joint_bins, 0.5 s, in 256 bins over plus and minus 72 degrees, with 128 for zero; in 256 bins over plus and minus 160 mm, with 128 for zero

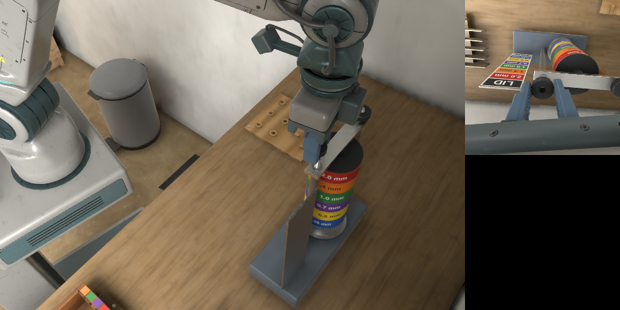R joints 55 24 -2 78 1 78 -169, 361 -450 344, 0 0 -100, 92 38 0, 29. Torso joints 522. Base. Camera 58 -698 822, 33 51 -79, 80 -60 -5

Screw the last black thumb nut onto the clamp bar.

128 130 128 129 128 125 128 42 128 128 128 128
